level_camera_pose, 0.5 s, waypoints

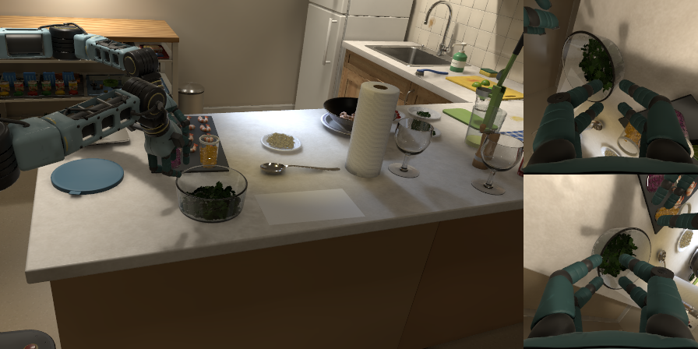R -159 503 951, 20 87 45, 36 -49 79, 22, tips 19 -19 131, 19 19 131, -19 19 131, -19 -19 131. L -182 513 1092, 44 85 -28, -72 52 45, 21, tips 19 19 131, 19 -19 131, -19 -18 131, -19 18 131. Base. Camera 1570, 4 47 88, 100 -9 0
R460626488520587545536451579022t500500500i500500500m500500500r500500500 L455628523544585472428552545021t500500500i500500500m500500500r500500500 B500500500

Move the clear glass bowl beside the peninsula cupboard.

R468639486530582549543443570021t500501500 L460639519549582470431557544021
